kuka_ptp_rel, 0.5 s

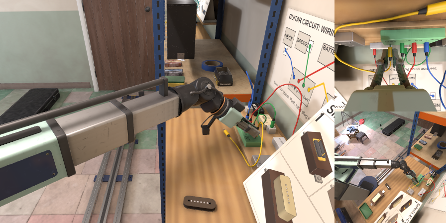R joints 72 88 118 122 -40 -50 -126, 200 -834 67, -28 -74 -62, 94 -35 0, 11. Torso joints 642. Base. Camera -258 -369 510, 79 -30 -53, -36 -93 -1

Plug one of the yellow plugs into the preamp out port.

PTP_REL {A1 0.00, A2 -0.68, A3 0.4, A4 0.4, A5 -0.35, A6 0.50, A7 0.55}
GRIP(0.0)
